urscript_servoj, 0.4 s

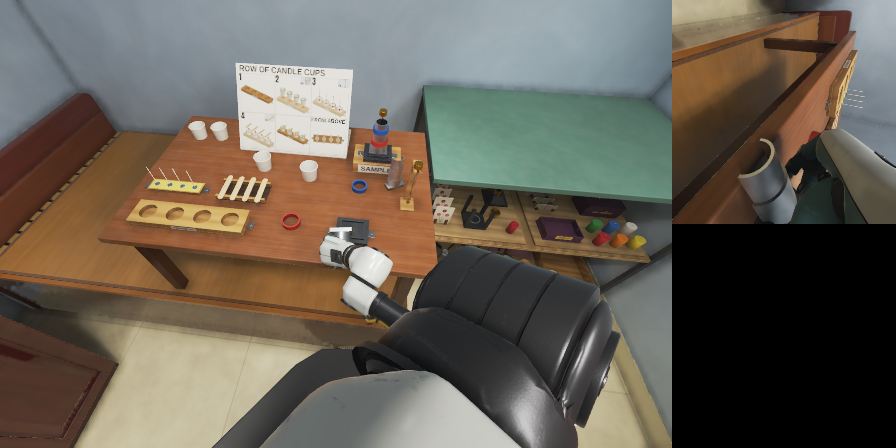R joints -24 20 106 -6 -31 -41, 366 -389 21, 43 -65 -62, 75 64 -16, 28, tips 15 15 124, 15 71 125, 7 43 73, -10 40 65, -22 39 59. Torso joints 445. Base. Head -45 52. Camera 43 -57 721, 44 -43 -79, -70 -71 0
servoj([-0.4245, 0.3506, 1.8534, -0.1111, -0.5384, -0.7185])
rq_move(182)
set_thumb([0.015, 0.015, 0.124])
set_index([0.015, 0.071, 0.125])
set_middle([0.007, 0.043, 0.073])
set_ring([-0.010, 0.040, 0.065])
set_little([-0.022, 0.039, 0.059])
set_torso([0.445])
set_base([0.000, 0.000, 0.0000])
set_head([-0.7802, 0.9037])

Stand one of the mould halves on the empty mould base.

servoj([-0.4299, 0.3643, 1.8805, -0.1045, -0.5610, -0.7117])
rq_move(223)
set_thumb([0.016, 0.033, 0.121])
set_index([0.017, 0.054, 0.121])
set_middle([0.007, 0.043, 0.068])
set_ring([-0.010, 0.040, 0.061])
set_little([-0.020, 0.040, 0.054])
set_base([0.000, 0.000, 0.0001])
